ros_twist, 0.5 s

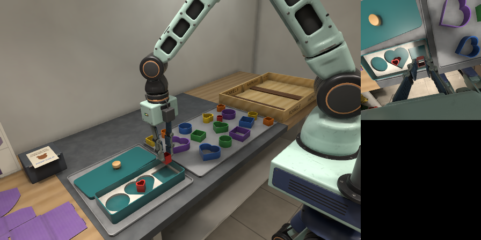R 412 243 101, -1 -2 -100, -1 -100 2, 23. Base. Camera -110 632 535, 67 -60 -44, -68 -73 -6

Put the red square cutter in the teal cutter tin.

twist: {linear: {x: 0.002, y: 0.016, z: -0.022}, angular: {x: 0.00, y: 0.00, z: 0.00}}
gripper: {position: 0.013}
cmd_vel: {linear: {x: 0.000, y: 0.000}, angular: {z: 0.000}}
